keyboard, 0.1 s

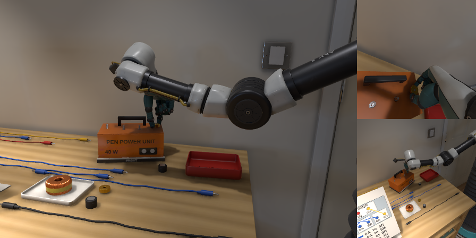R -67 211 820, 0 100 0, 48 0 88, 9, tips 15 30 124, 15 66 125, 7 43 72, -10 40 64, -21 39 57. Base. Camera 1138, 1 23 97, 100 -3 0

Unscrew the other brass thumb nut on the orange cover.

> q11 x9 thumb 0 2 -1 middle 0 0 -1 ring 0 0 -1 little 0 2 -1
